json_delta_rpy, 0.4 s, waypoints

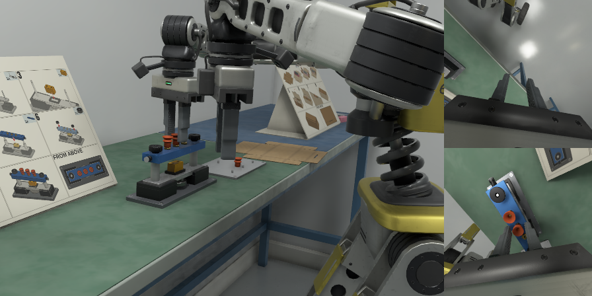R 423 -8 121, 0 0 -100, 78 -62 0, 29. L 301 288 167, 0 0 -100, -25 97 0, 36. Base. Camera 255 1020 331, 7 -97 -22, -100 -8 5

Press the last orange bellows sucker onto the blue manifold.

{"right": {"position": {"x": -6.8, "y": -12.6, "z": 22.7}, "grip": 0.29}, "left": {"position": {"x": 0.1, "y": -0.3, "z": -0.1}}, "base": {"forward": -0.1, "left": 0.0, "turn_left": 0.0}}
